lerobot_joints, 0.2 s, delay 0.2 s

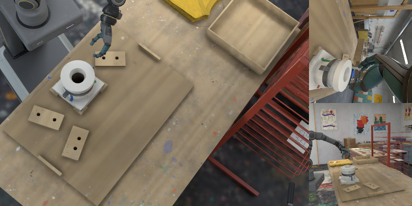R joints -50 8 -11 107 -62 83 62, 427 83 222, -9 -72 -69, 95 -27 16, 46, tips 13 10 104, 18 69 105, 3 69 105. Torso joints 509. Base. Camera 1091 -343 1847, -20 28 -94, 58 80 12
{"j1.pos": -50.1, "j2.pos": 8.5, "j3.pos": -10.6, "j4.pos": 106.7, "j5.pos": -61.6, "j6.pos": 82.9, "j7.pos": 61.7, "grip.pos": 58, "thumb_x.pos": 12.6, "thumb_y.pos": 9.8, "thumb_z.pos": 104.4, "index_x.pos": 17.9, "index_y.pos": 68.9, "index_z.pos": 105.5, "middle_x.pos": 3.3, "middle_y.pos": 68.9, "middle_z.pos": 105.1, "t1.pos": 509.3, "forward.pos": 0.0, "left.pos": 0.0, "turn_left.pos": 0.0}

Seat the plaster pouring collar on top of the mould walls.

{"done": true}
